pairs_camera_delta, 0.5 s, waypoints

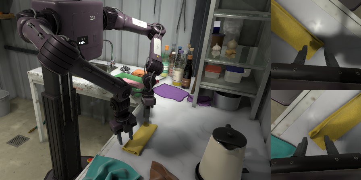R -44 229 970, 9 85 51, 85 -34 41, 44. L 60 151 1156, -5 96 26, -14 -27 95, 44. Camera 676, 5 -91 -42

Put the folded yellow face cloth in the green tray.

R: position x=+12 y=+8 z=-15 rotation rx=+2.5 ry=-27.2 rz=-15.6 | L: position x=+21 y=+0 z=+4 rotation rx=-4.5 ry=+30.5 rz=+13.2
